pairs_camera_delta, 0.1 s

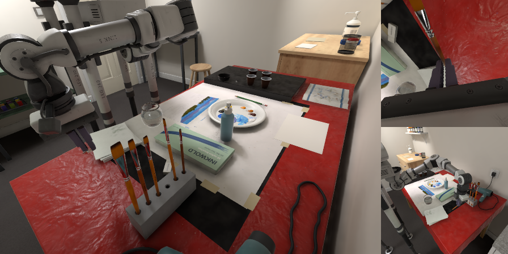R -255 48 454, 11 74 66, -80 46 -39, 6. Base. Camera 417, -4 -82 -56

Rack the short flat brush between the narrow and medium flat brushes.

position x=+51 y=-26 z=-11 rotation rx=-16.1 ry=+4.8 rz=-12.2 grip=-6
